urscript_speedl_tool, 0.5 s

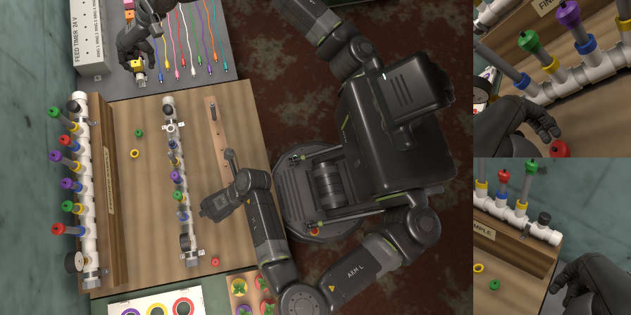R -267 780 490, 5 97 -24, -98 0 -18, 25, tips 16 19 124, 15 75 125, 6 44 74, -10 41 66, -21 39 59. L -57 963 125, 0 100 0, 90 0 44, 26, tips 16 -29 123, 23 -69 125, 6 -70 124, -10 -40 65, -22 -39 59. Base. Camera 991, 0 96 28, 100 0 0

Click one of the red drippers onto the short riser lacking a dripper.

speedl(in_tool([0.000, 0.000, 0.000, 0.00, 0.00, 0.00]), a=5) # right
rq_move(187) # right
set_thumb([0.000, 0.000, 0.000]) # right
set_index([0.000, 0.000, 0.000]) # right
set_middle([0.000, 0.000, 0.000]) # right
set_ring([0.000, 0.000, 0.000]) # right
set_little([0.000, 0.000, 0.000]) # right
speedl(in_tool([-0.001, 0.000, 0.005, 0.00, 0.00, 0.00]), a=5) # left
rq_move(206) # left
set_thumb([-0.002, 0.000, 0.002]) # left
set_index([0.000, 0.009, 0.001]) # left
set_middle([0.000, 0.011, 0.002]) # left
set_ring([0.000, 0.000, 0.003]) # left
set_little([0.000, 0.000, 0.002]) # left
set_base([0.000, 0.000, 0.000])
